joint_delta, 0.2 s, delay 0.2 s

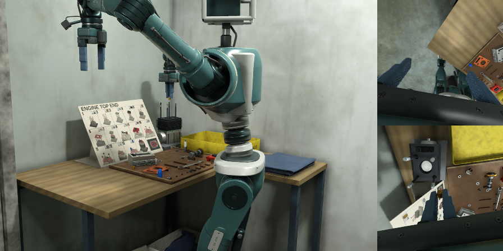R joints 87 81 -75 74 -93 102 101, 409 -583 1107, 0 2 -100, -95 30 1, 11. L joints 141 43 -118 94 126 -98 45, 430 231 1283, 0 0 -100, 0 -100 0, 110. Torso joints 479. Base. Camera -189 1443 1330, 23 -96 -18, -97 -24 2

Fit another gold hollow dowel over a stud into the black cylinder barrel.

R494470497448485484474489 L500500500499500500500500 B500500500
